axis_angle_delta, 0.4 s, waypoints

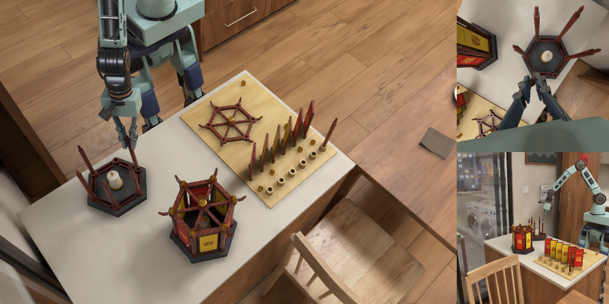R 399 -377 209, 17 -17 -97, -71 -71 0, 13. Base. Camera 1043 -599 1190, -37 37 -85, 66 75 4

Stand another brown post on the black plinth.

position: 0.1 0.1 -0.2; rotation: -0.61 0.26 0.75 0.1; gripper: 0.8
base: 0.0 0.0 0.0
